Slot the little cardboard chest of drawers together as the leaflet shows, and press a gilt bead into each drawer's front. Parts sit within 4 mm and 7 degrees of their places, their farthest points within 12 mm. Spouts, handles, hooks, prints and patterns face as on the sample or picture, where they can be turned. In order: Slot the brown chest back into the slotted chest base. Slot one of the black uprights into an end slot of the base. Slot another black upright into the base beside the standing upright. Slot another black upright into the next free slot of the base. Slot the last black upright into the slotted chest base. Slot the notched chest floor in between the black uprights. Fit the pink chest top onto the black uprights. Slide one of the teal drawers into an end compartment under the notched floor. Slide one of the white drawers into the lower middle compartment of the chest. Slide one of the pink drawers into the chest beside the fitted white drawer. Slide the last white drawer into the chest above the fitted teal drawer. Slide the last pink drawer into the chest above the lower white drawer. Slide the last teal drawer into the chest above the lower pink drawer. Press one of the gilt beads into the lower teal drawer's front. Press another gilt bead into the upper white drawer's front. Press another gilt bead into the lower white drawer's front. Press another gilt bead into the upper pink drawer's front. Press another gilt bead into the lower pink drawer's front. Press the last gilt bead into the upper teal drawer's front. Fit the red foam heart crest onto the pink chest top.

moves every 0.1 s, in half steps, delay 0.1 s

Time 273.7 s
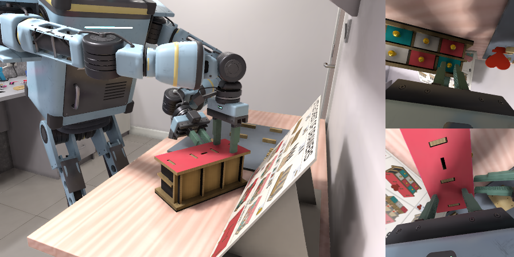C519 R526579443501600500442501582057e449519441 L516585456551545427582501557020e538540552

L504506494
L506510489
L508512486
L508512488
hold
hold
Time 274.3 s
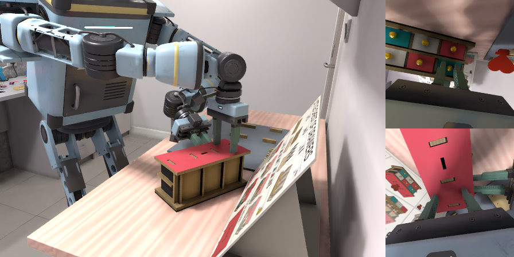C519 R526579443501600500442501582057e449519441 L517587454551546427582501557020e537541551

hold
L502502499500500500480
hold
hold
hold
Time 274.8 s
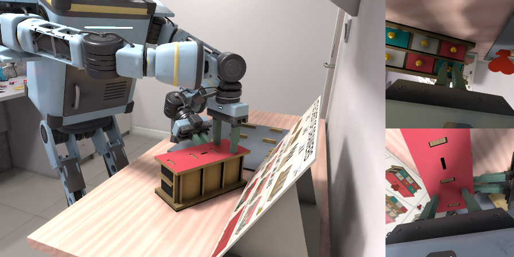C519 R526579443501600500442501582057e449519441 L517587453551545427582501557012e537541551

L497502503
L494502511e503498501
L492502512e503496501
Le501498502
hold
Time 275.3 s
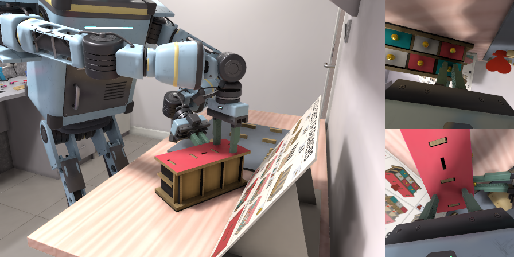C519 R526579443501600500442501582057e449519441 L516587455551545427582501557012e537540551

hold
L506502493
L510502487500500500510
L508502488
hold
hold
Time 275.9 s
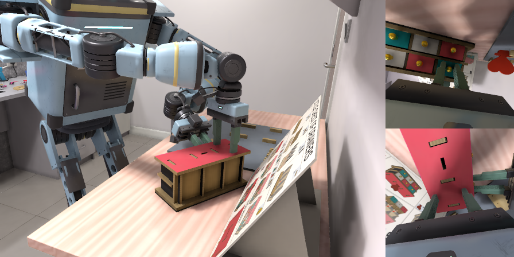C519 R526579443501600500442501582057e449519441 L517588454551545427582501557022e537540550

R500510496 L499500503
R500494494 L490498517
R492476490 L478492532
R469460476 L468464545e507490519
R441458459 L464434551e513478516
